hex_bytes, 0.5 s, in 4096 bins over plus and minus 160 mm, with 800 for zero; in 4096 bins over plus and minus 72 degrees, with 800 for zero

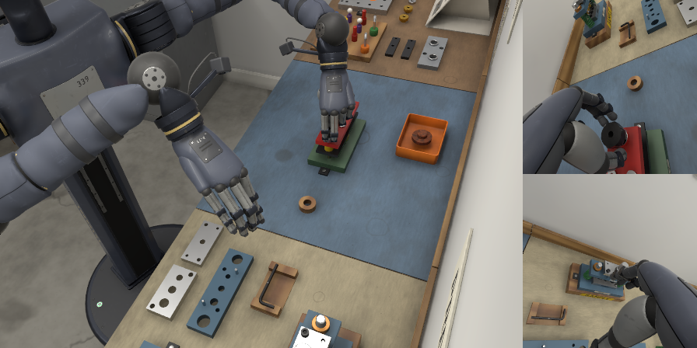R -108 602 488, 0 100 0, 68 0 -73, 96, tips 15 -12 123, 21 106 124, 4 106 125, -13 107 122, -28 104 102. L 77 799 841, 0 100 0, 2 0 100, 40, tips 15 -19 124, 24 -74 125, 6 -73 125, -10 -43 56, -22 -41 51. Camera 915, -7 74 66, 100 10 0

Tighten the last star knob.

8018008008008008000008008008008008008008008008008008008008008008007FE7FD8048088013079477FE7FD80D8008008008007F3801802815854805812842
